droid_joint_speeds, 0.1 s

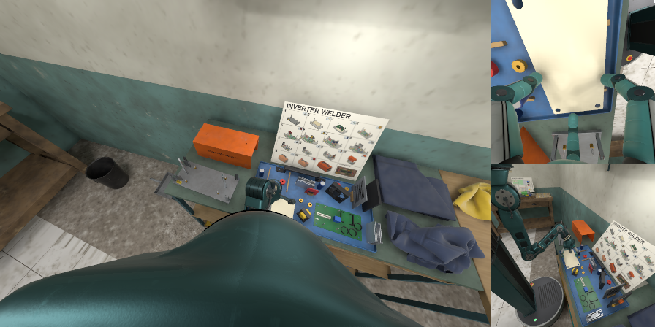R joints -4 -7 134 -25 -97 -139, 358 -17 31, 2 8 -100, -70 71 4, 97, tips 0 -63 152, 50 29 153, -44 25 153. Torso joints 662. Base. Camera 98 13 723, 53 10 -84, 19 -98 0

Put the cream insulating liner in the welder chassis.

[0.00, 0.02, 0.00, 0.00, -0.02, -0.01, 0.44, 0.000, 0.000, 0.000, 0.000, 0.000, 0.000, 0.000, 0.000, 0.000, 0.000, 0.000, 0.000, 0.00]
